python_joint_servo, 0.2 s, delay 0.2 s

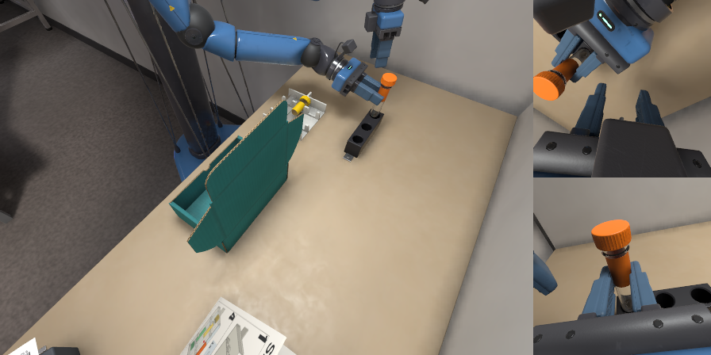R joints -41 17 62 -85 -42 -87, 633 75 117, 98 -2 -21, -2 -100 1, 23. L joints -8 22 95 0 -109 -136, 581 148 170, 15 -3 -99, -58 81 -11, 42. Torso joints 735. Base. Camera 731 -566 617, -33 43 -84, 82 58 -3
right.servo_j([-0.721, 0.297, 1.074, -1.476, -0.724, -1.514])
right.gripper.move(0.023)
left.servo_j([-0.133, 0.391, 1.657, 0.006, -1.895, -2.378])
left.gripper.move(0.042)
torso.move(0.735)
base.move(0.000, 0.000, 0.000)

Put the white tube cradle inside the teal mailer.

right.servo_j([-0.811, 0.148, 1.450, -1.111, -0.985, -1.670])
right.gripper.move(0.010)
left.servo_j([-0.100, 0.270, 1.800, -0.009, -1.895, -2.125])
